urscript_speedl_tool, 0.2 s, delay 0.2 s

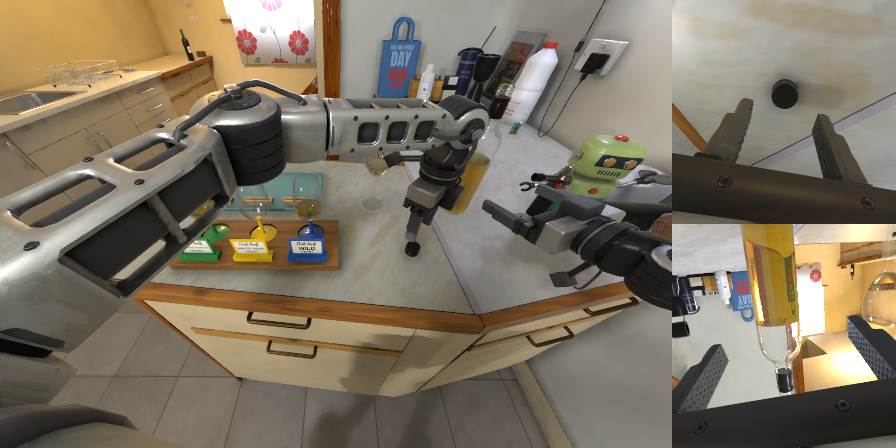R 349 263 347, -24 16 96, -96 12 -27, 110. L 173 326 332, 0 100 0, 70 0 71, 56. Base. Head 12 44. Camera 407, 0 69 72, 100 0 0

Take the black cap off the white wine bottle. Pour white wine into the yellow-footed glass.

speedl(in_tool([0.022, 0.006, 0.066, 0.19, -0.02, 0.24]), a=5) # right
rq_move(0) # right
speedl(in_tool([0.000, 0.000, 0.000, 0.00, 0.00, 0.00]), a=5) # left
rq_move(126) # left
set_base([0.000, 0.000, 0.00])
set_head([0.00, 0.00])
